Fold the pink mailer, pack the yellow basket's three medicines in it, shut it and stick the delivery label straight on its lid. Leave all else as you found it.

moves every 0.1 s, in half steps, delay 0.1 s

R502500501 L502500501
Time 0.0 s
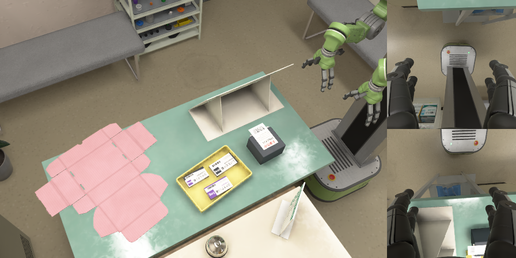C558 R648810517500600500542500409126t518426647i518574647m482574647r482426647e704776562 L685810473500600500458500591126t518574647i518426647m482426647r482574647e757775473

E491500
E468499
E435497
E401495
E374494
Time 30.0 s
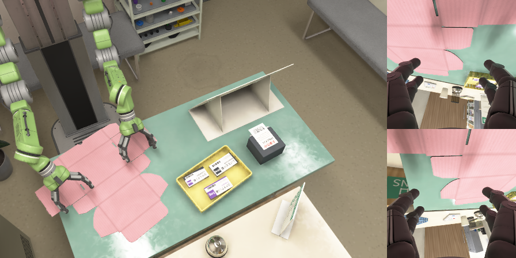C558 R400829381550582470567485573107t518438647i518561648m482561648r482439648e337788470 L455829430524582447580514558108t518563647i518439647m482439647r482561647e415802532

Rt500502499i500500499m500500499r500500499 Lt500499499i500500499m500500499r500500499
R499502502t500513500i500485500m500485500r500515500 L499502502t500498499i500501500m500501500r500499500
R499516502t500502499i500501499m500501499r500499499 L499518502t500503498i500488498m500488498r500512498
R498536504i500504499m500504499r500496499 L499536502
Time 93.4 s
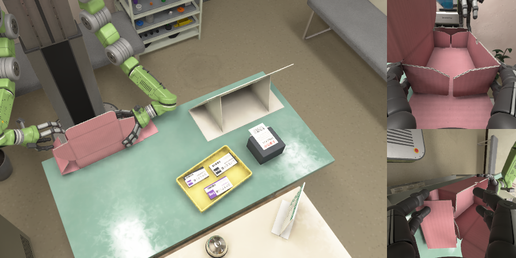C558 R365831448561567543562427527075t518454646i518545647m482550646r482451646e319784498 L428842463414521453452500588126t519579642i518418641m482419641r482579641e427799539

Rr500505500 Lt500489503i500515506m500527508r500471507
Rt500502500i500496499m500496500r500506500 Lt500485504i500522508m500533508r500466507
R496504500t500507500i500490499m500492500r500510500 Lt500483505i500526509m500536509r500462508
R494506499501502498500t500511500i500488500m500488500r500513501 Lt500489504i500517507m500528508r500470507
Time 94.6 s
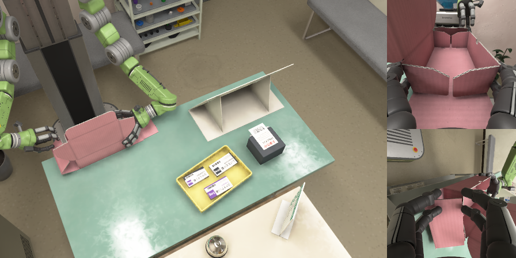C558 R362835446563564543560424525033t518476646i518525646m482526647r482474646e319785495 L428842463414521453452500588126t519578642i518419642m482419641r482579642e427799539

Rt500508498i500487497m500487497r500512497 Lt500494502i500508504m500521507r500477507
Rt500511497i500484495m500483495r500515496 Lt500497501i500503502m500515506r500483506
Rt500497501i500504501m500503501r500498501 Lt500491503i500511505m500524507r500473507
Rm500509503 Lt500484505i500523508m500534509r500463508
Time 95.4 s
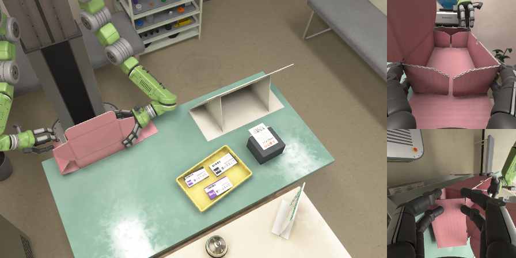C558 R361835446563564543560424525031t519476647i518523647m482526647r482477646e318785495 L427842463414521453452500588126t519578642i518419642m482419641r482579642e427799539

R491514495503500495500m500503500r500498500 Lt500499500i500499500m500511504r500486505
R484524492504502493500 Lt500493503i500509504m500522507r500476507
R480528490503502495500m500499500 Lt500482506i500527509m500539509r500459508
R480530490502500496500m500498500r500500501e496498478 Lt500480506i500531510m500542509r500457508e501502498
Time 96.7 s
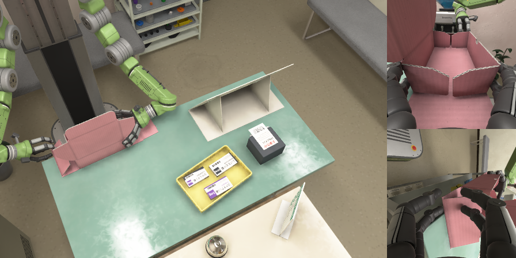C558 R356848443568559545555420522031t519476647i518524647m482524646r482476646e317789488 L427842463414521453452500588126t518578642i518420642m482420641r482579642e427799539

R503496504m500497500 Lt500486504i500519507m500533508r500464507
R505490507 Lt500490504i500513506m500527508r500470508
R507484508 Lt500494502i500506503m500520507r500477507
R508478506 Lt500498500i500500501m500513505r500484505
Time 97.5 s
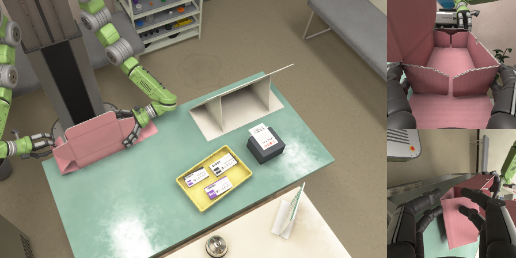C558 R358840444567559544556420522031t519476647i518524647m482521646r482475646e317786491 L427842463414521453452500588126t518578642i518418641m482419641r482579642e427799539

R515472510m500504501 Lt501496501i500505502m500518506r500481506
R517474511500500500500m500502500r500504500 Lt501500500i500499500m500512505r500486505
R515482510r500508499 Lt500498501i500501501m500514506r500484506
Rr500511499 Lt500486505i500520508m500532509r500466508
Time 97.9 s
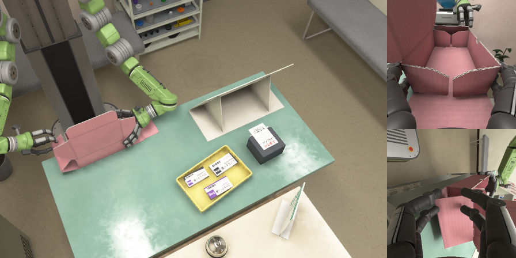C558 R361835445567560544557421522031t519476647i518524647m482524647r482466648e318784494 L428842463414521454453500588126t519579641i518415640m482418640r482579641e428799539

R506498505501498498500r500514498 Lt500473507i500541511m500552508r500447506
R504500505r500517498 Lt500476506i500539510m500551508r500449506
Rr500519497 Lt500484504i500524508m500537508r500461507
Rr500520497 Lt500490503i500514506m500528508r500470507
R501504503r500521496 Lt500494502i500507504m500521507r500477507
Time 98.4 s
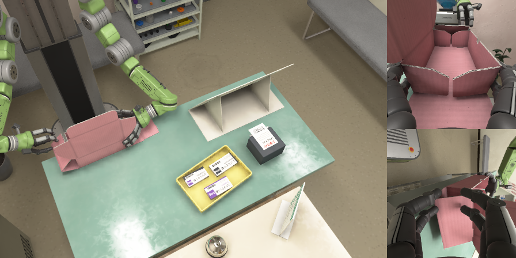C558 R361835445566561544558421522031t519476647i518524647m482524647r482467648e318783494 L428842463414521454453500588126t519578642i518419641m482419641r482579642e428799539

R496514498r500522496 Lt500498501i500501501m500515506r500483506
R491522495503500495500r500522495 Lt500502499i500497499m500509504r500489504
R489526495 Lt500505498i500494497m500505502r500494503
R490528497 Lt500506497i500493496m500503501r500497501
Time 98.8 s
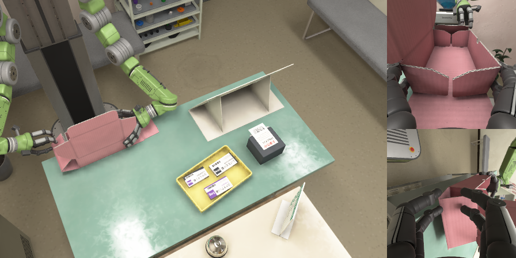C558 R359838444567559544557420521031t519476647i518524647m482524647r482480646e317785492 L428842463414521453452500588126t519580641i518414640m482417640r482579641e427799539

R492526498 Lt500501500i500503502m500507503r500494502
R496520500m500498499r500505498 Lt500486505i500522510m500526509r500475507
Rr500501499 Lt500471509i500545514m500548510r500453508
Rr500499500 Lt500472507i500546511m500551509r500450507
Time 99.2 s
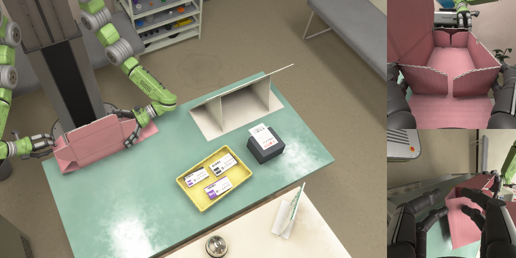C558 R358843444568559545556420521031t519476647i518524647m482526647r482487644e317787490 L428842463414521453452500588126t519578642i518417641m482418640r482579641e427799539

Rm500497500r500497501 Lt500478505i500535509m500544508r500456507
Rr500496501 Lt500482505i500527509m500537509r500462508
Rr500495502 Lt500488503i500517506m500525507r500474507
Rr500495502 Lt500496502i500506503m500508504r500491504
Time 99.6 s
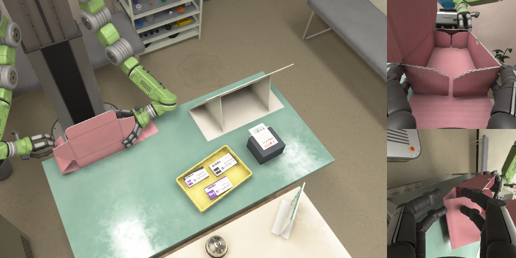C558 R358843444568559545556420521031t519476647i518524647m482522646r482483645e317787490 L428842463414521453452500588126t519578642i518419642m482419641r482579641e427799539

Rm500501501r500495502 Lt500501500i500501500m500499500r500500501
Rm500502501r500495501 Lt500502502i500499500m500494498r500507498
Rm500503501r500496501 Lt500497503i500505503m500501501r500501500
Rr500496501 Lt500492504i500511505m500508503r500493503
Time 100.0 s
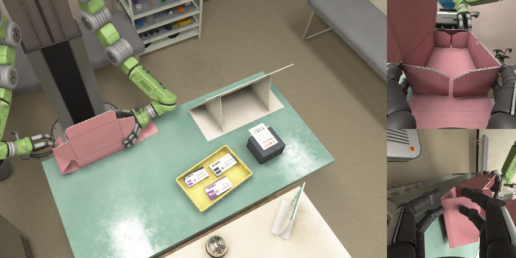C558 R358843444568559545556420521031t519476647i518524647m482521646r482478646e317787490 L427842463414521453452500588126t519582642i518416640m482415639r482584640e427799539

Rm500504501 Lt500490504i500514506m500509504
Lt500493503i500511505m500506503r500495502
Rm500504501r500499500 Lt500492503i500512505m500507503r500493503
Rm500504501r500501499 L498498499t500496502i500506503m500503502r500497502
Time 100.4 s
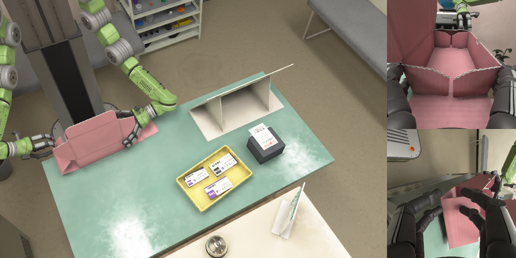C558 R358843444568559545556420521031t519476647i518524647m482522646r482475647e317787490 L427842463414521453452500588126t519580643i518418641m482418640r482581641e427799539

Rm500504501 L501498498t500501500i500499500m500500499r500501500
Lt500501499i500499499m500499499r500501499
Rm500503501 Lt500501499i500499499m500499499r500501499
hold
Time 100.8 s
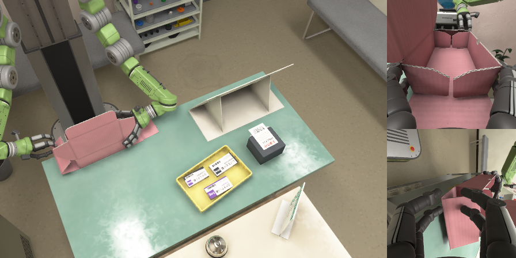C558 R358843444568559545556420521031t519476647i518524647m482525647r482476646e317787490 L428842463414521453452500588126t519582641i518415640m482416639r482583640e428799539

Rm500502501
Lt500498501
Li500503502
Rm500501500 Li500504502r500498500
L496498503
Rm500500501 L495496504t500497501i500505503r500498501
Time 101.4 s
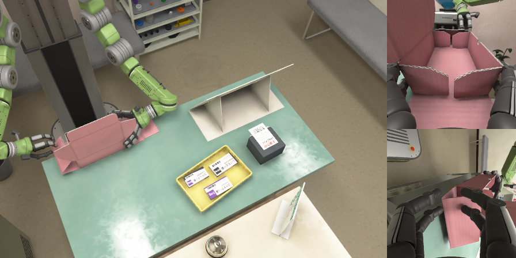C558 R358843444568559545556420521031t519476647i518524647m482526647r482476646e317787490 L428842463414521453452500588126t519583641i518414639m482416639r482584639e427799539

Rm500499500
Li500506503
Lt500498501
Li500506503
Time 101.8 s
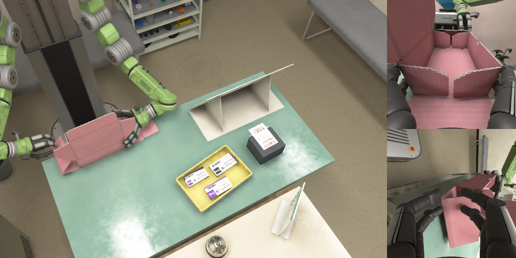C558 R358843444568559545556420521031t519476647i518524647m482524647r482476646e317787490 L427842463414521453452500588126t519581641i518415639m482416639r482583640e427799539

hold
Li500505503
R501496503497500501500 L500500500t500501500i500503501m500498498r500501499
R504492505495500504500 Lm500498499
R505488507496500507500 L500498500m500499499r500501499
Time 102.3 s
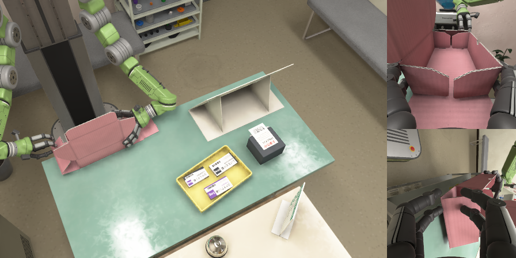C558 R358843444567560544556420522031t519476647i518524647m482524647r482476646e317787491 L428842463414521453452500588126t519583641i518416640m482415638r482584639e427799539

R507486508497498505500 Li500502501m500501501r500501500
R507482508498498504500 Lt500499500m500503502
R510480507 Lm500503502
R512478508 L497500501i500502501
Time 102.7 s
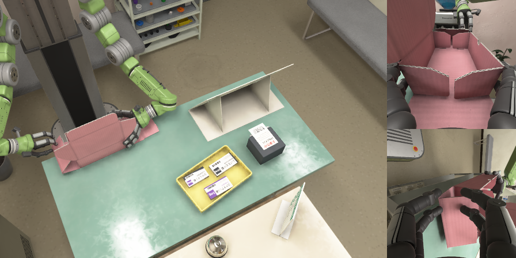C558 R359840445565563543559423524031t519476647i518524647m482524647r482475646e318785494 L428842463414521453452500588126t519584640i518415639m482416639r482586639e427799539

R513478509r500502500
R513482509 Lr500499500
R508490506m500502500r500504500
Lm500502501
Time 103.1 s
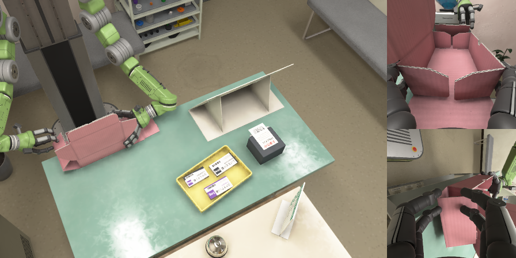C558 R361836446564563543559423524031t519476647i518524647m482524647r482473647e318784495 L428842463414521453452500588126t519584640i518414638m482416639r482585639e427799539

Rr500505500 Lt500498501
Rr500505500
R503500504r500506500 Lt500497502i500507504m500504502r500496502
R506496505 L495500504t500483507i500527510m500525509r500475509
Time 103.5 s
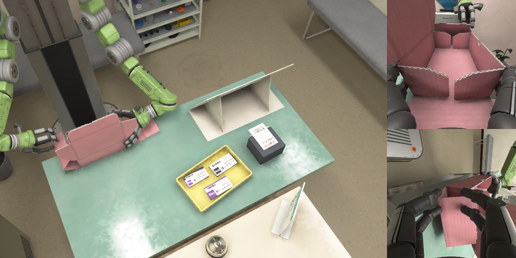C558 R361836446564563543559423524031t519476647i518524647m482525646r482474647e318784495 L428842463414521453452500588126t519584640i518414638m482416639r482585638e427799539

R512494508 L495500506t500468509i500549511m500548510r500453511
R519492512m500499500r500506499 L493500505t500464508i500554508m500556507r500447508
R522490514 Li500550507r500448507
R527488518500500500500 Lt500474506i500539508m500543508r500459508
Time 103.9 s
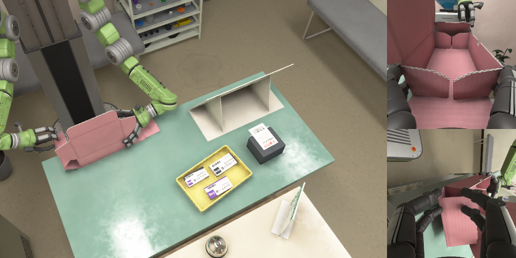C558 R363834447564564543560424524031t519476647i518524647m482525647r482477646e319783497 L428841464414521453452500588126t519578642i518421641m482420641r482580641e427799539

R531488518499500502500 Lt500482506i500527508m500531509r500472508
R533492519500498504500r500500501 Lt500488504i500517506m500522507r500481506
R531498518499498506500m500499501r500497502 Lt500494503i500509505m500514506r500489505
R530504520495498509500r500494503 Lt500493503i500510505
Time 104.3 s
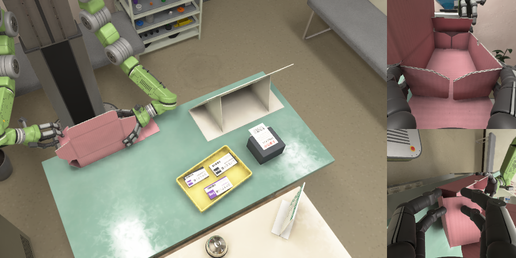C558 R369831450562567542562426525031t519476647i518524647m482525647r482484644e319783500 L428842464414521453452500587126t519579642i518420641m482419641r482580641e427799539

R527508518494496512500r500490504 Lt500487505i500520507m500526508r500480507
R519510512m500499500r500487505 Lt500486505i500523508m500528509r500479507
R510510507501498503500m500499499r500483506 Lt500484505i500526508m500532509r500476507
Rr500481507 Lt500481506i500529508m500536509r500471508
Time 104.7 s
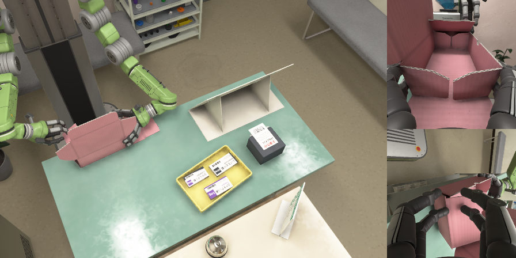C558 R372831452557572539567431529031t519476647i518524647m482525647r482487642e320783502 L428842464414521453452500587126t519579642i518420641m482419641r482580641e427799539

Rm500499499r500479507 Lt500478506i500534508m500541509r500466508
Rr500476507 Lt500476507i500537509m500544509r500463508
R506512505501498503500t500495500i500505500m500505500r500468506 Lt500475507i500537509m500545509r500462508
R509516505498498508500t500490500i500510500m500510500r500459505 Lr500463508
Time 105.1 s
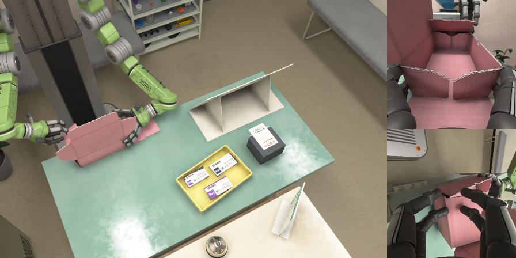C558 R372831452557572539567432530032t519476647i518524647m482523646r482487643e320783503 L428841464414521453452500587126t519578642i518420641m482419641r482580641e427799539

R510518503496498512500m500510500r500456504 Lt500477506i500534508m500540509r500466508
R510522503493498514500r500453504 Lt500480506i500531508m500538509r500469508
R510524503492496516500r500450503 L495502497t500482505i500528508m500535509r500472507
R513526502492496516500m500503501r500448503 Lt500484505i500526508m500533509r500475507
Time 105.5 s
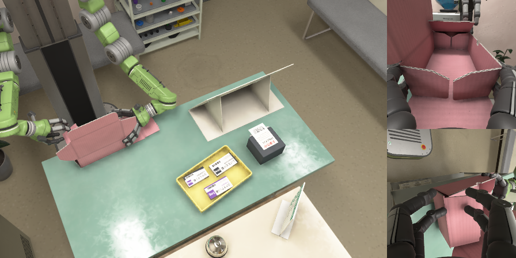C558 R373831452551579534571439535051t519466647i518533647m482532646r482483641e320783504 L428841464415521452451500587126t519578642i518420641m482419641r482580641e427799540

R513526500495498513500r500446502 Lt500485505i500523508m500530509r500478507
Rr500460501 Lt500486505i500521508m500528509r500479507
Rm500501500r500514500 Li500520507r500479507
Rm500499500r500529502 Lr500479507
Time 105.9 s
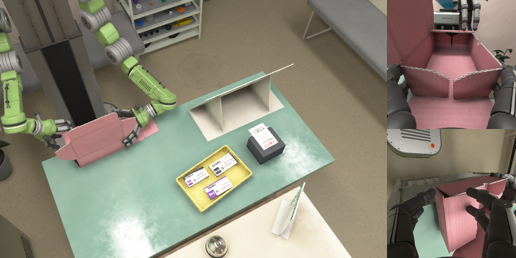C558 R375834451545584531575446537051t519466647i518533647m482536647r482435645e321784504 L427842463414521453452500588126t519580642i518420641m482419641r482581641e427799539

Rr500527501 Li500519507m500528508
Rm500498500 Lt500484505i500521507m500530508r500477507
Rm500498500 Lt500482506i500524508m500533509r500474508
Rm500498500 Lt500480506i500527508m500536509r500471508
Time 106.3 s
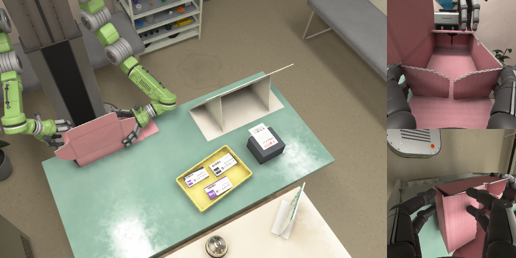C558 R375834452545584532575445537051t519466647i518533647m482536647r482464647e321784504 L427842464414521453452500588126t519579642i518420641m482420641r482581641e427799539

R503502495497500501500m500497500 Lt500479507i500529508m500538509r500469508
R514502487492500503500 Li500528508
R520502483488500505500 Lr500470508
R521504486485500508500m500496499 Lt500480506i500526507m500535508r500471508
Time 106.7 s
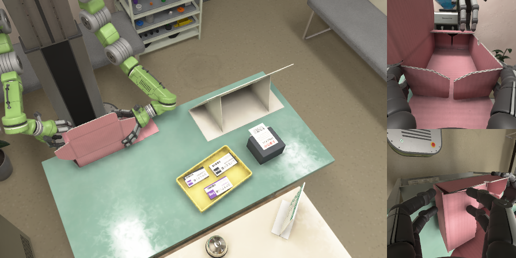C558 R377834450544585529575448540051t519466647i518533647m482535647r482465647e321785503 L427842464414521453452500588126t519580642i518421641m482420641r482581641e427799539

R519506489482500509500 Lt500481506i500525507m500534508r500472508
R516508495478500511500 Li500524507r500473508
R513514500478502513500 Lt499488504i500514505m500524507r500482506
R511518501475502514500r500501500 Lt499489504i500512505m500522507r500485506
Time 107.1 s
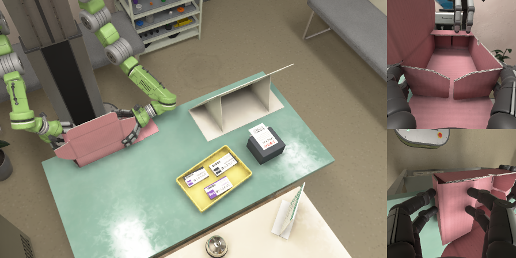C558 R380835447538591517578458546054t519465647i518536646m482533646r482465647e322787505 L427842464414521453452500588126t519579642i518420641m482420641r482581641e427799539

R507528504476502517500i500499501 Lt500483506i500521507m500532509r500476507
R504534505475504519500t500505499i500493501m500494500r500507499 Lt500482506i500524508m500535509r500474508
R499524502476504517500t500507499i500491499m500493499r500509498 Lt500480506i500525508m500536509r500473508
R495524502480504517500 Lt500479507i500527508m500539509r500470508
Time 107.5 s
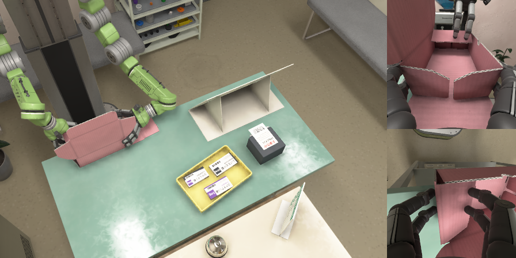C558 R382839447529596502582474550053t519467646i518536646m482530646r482467646e320789509 L427842464414521453452500588126t518580642i518420641m482419641r482581641e427799539

R491526500483504516500r500506499 Lt500478507i500529508m500541509r500468508
R486524497485504517500t500499500i500496500m500499500r500502500e496516507 Lt500477507i500530508m500542509r500467508
R484520496488504514500t500496501i500500502m500506502r500495502 Lm500540509r500468508
Rt500494501i500502502m500509502r500493502 Li500529508r500469508
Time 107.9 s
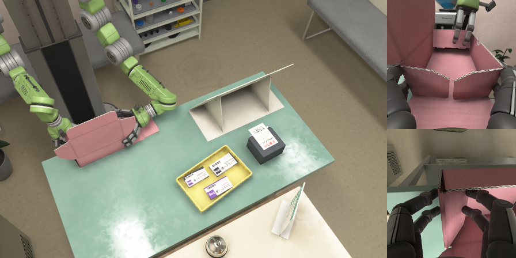C558 R380842446519598490586489550045t519471646i518533645m482528645r482473645e319792510 L427842464414521453452500588126t518580642i518420641m482419641r482580641e426800540

R489512499i500501502m500508502
Rt500498500i500498501m500505501 Lt500479507i500527508m500538509r500471508
Rm500503500
R496510503497500505500t500505500i500500501m500495500r500506500 Lt500481506i500524508m500536509r500473508
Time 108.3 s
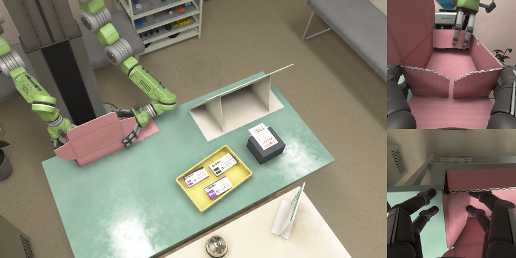C558 R380843446517598489586491550056t519466647i518538646m482536647r482466647e319792511 L427842464414521453452500588126t518580642i518420641m482419641r482581641e426800540

R503512508495502511500 Li500523508m500535509r500475508
R505512512495504511500t500505500i500499500 Lt500482506i500522507m500534509
R502512510496502507500t500505500i500499500m500501500r500506500 Lr500476507
R495510504t500505500r500506500
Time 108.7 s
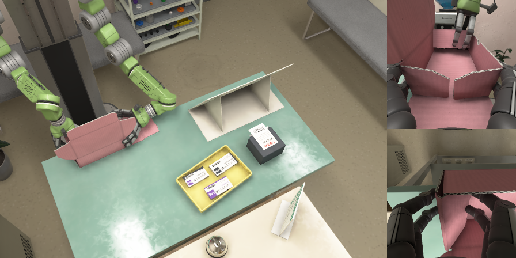C558 R381844447512598486587496549051t519471647i518539647m482533647r482472647e320792510 L427842464414521453452500588126t519580642i518420641m482419641r482581641e426800540

R492510503t500505500r500506500
R491510500t500505500r500501500 Lt500480507i500523508m500537509r500474508
R491510500t500502500i500499500 Li500524508m500538509r500473508
R489508499t500505498i500489499m500489498r500510497
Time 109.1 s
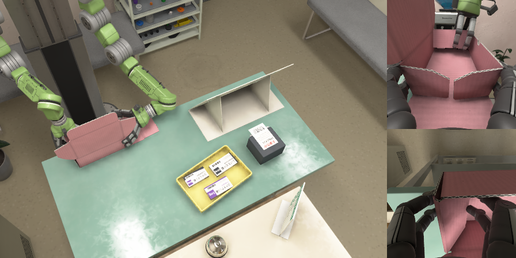C558 R380844447512598486587496549047t519477647i518541646m482536647r482476647e320792510 L427842464414521453452500588126t519580642i518420641m482420641r482581641e426800540

R487508498m500488498
R487508498i500488499 Lt500479507i500525508m500539509r500472508
R487506498
R487504498
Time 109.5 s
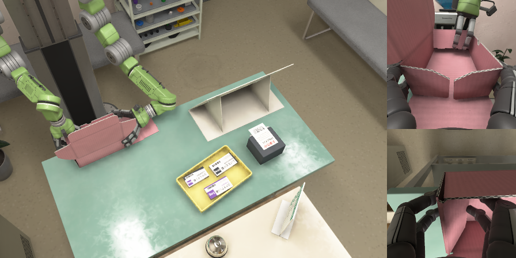C558 R380845446512598486587496549044t519480645i518540646m482535646r482480646e319792511 L427842464414521453452500588126t519580642i518420641m482420641r482581641e426800540

hold
Rt500501500
R491504500
hold
hold
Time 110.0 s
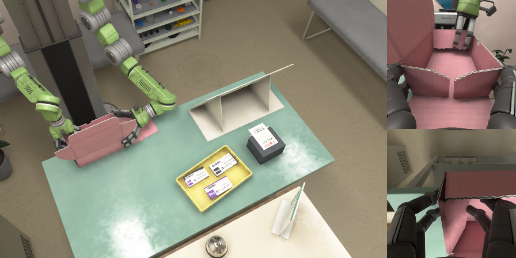C558 R379845446512598486587496549043t519480645i518540646m482535647r482481646e319792511 L427842463414521453452500588126t519580642i518420641m482420641r482581641e426800540

hold
R491506500m500488498
Rr500504499
R491510500
R493512501
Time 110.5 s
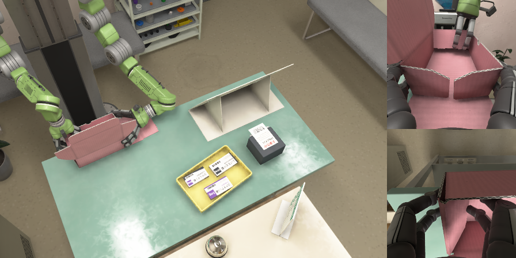C558 R379845446512598486587496549043t519481645i518539646m482535646r482481646e319792511 L427842463414521453452500588126t519580642i518420641m482420641r482581641e426800540

R491516500
R491516500
Lt500478507i500524508
Rt500501500i500493500m500492499r500504499
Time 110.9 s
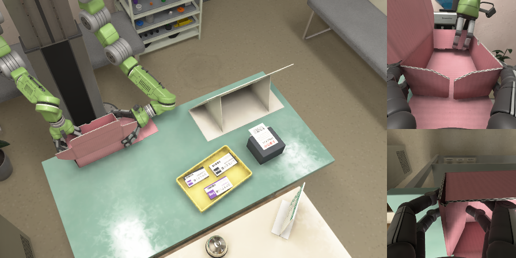C558 R379846446513598486587496549040t519481645i518537646m482533646r482482645e319793511 L427842464414521453452500588126t519580642i518420641m482420641r482581641e426800540

hold
hold
hold
hold
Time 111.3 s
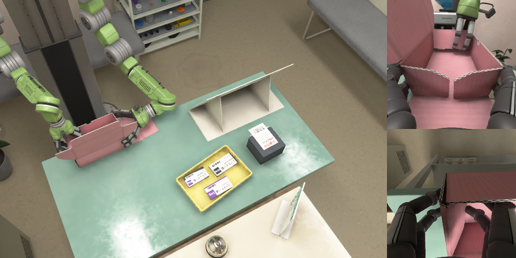C558 R379846446512598486587496549039t519482645i518536646m482533646r482483645e319793511 L427842463414521453452500588126t519580642i518420641m482420641r482581641e426800540

R494504504 Lt500485505i500516506m500527508r500481506
R495502504i500494500r500503499 Lt500496502i500505502m500508503r500495502
R496498503 Lt500501500i500499500m500499500r500501500
R495496502t500501499i500493499m500492499r500505498 Lt500501499i500499499m500499499r500501499
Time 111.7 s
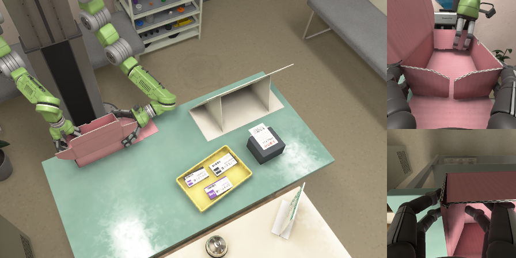C558 R379846446512598486587496549038t519482645i518536646m482532646r482483645e319793511 L427842463414521453452500588126t519581641i518419640m482419641r482582640e426800540

Rt500502499i500491499m500490499r500506498
R493496501t500503499i500490499m500489498r500507498
Rt500504499i500490499m500488498r500509497
Ri500489498m500488497r500510496
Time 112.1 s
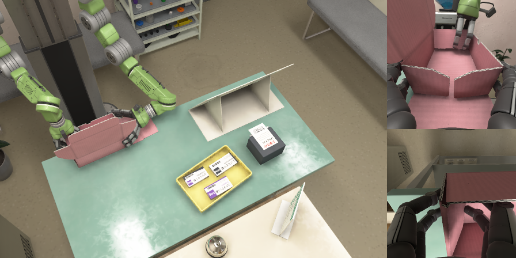C558 R378846446511598486587497549035t519483645i518533646m482530646r482483645e319792511 L427842464414521453452500588126t519582640i518417639m482418640r482583639e426800540

Rt500505498i500489498m500488497r500512496 Lt500501500i500497499m500498499r500502499
Rt500505498i500488497m500487496r500512495 Lt500496503i500504503m500505503r500495503
Rt500505498i500488497m500487496r500513495 Lt500491505i500512506m500513506r500487506
Rt500506498i500487497m500486496r500514495 Lr500488506
